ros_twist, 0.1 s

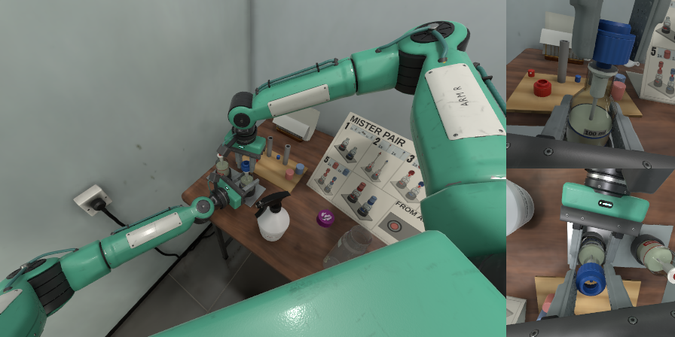R 563 -145 153, -1 0 -100, 67 75 -1, 33. L 573 -162 71, 44 -89 -13, -90 -44 0, 45. Base. Head -18 49. Camera 130 -25 669, 62 -20 -76, -31 -95 0

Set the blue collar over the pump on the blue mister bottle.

right_twist: {linear: {x: 0.002, y: 0.006, z: -0.036}, angular: {x: 0.00, y: 0.00, z: 0.00}}
right_gripper: {position: 0.000}
left_twist: {linear: {x: 0.000, y: 0.000, z: 0.000}, angular: {x: 0.00, y: 0.00, z: 0.00}}
left_gripper: {position: 0.035}
cmd_vel: {linear: {x: 0.000, y: 0.000}, angular: {z: 0.00}}
head: {pan: 0.00, tilt: 0.00}
